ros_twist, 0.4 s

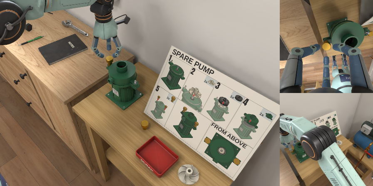R 579 218 985, -1 0 -100, -53 -85 0, 40, tips 0 -28 146, 24 14 146, -24 14 146. Camera 274 -511 1625, 34 56 -75, 84 -54 -2

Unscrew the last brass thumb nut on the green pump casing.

twist: {linear: {x: 0.002, y: 0.000, z: -0.040}, angular: {x: 0.00, y: 0.00, z: 0.00}}
gripper: {position: 0.026}
thumb: {thumb_x: 0.000, thumb_y: 0.016, thumb_z: -0.005}
index: {index_x: -0.021, index_y: -0.013, index_z: -0.008}
middle: {middle_x: 0.022, middle_y: -0.012, middle_z: -0.006}
